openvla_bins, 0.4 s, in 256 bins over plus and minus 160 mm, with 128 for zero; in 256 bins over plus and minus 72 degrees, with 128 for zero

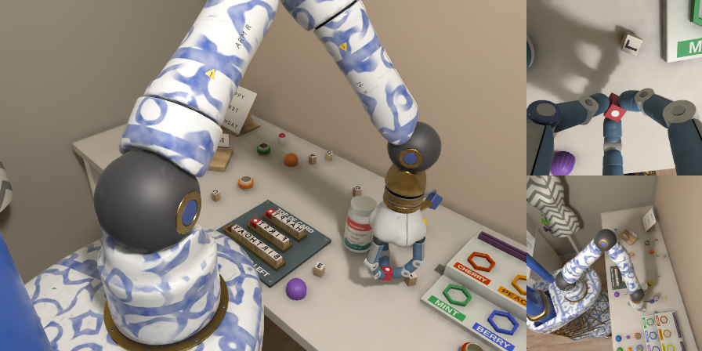R 221 166 780, 0 83 56, 7 56 -83, 14, tips 0 -14 145, 14 6 146, -14 6 145. Base. Camera 1361, 0 -83 -56

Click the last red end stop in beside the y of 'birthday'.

56 94 151 128 109 115 0 128 128 128 128 128 128 128 128 128 128 128 128
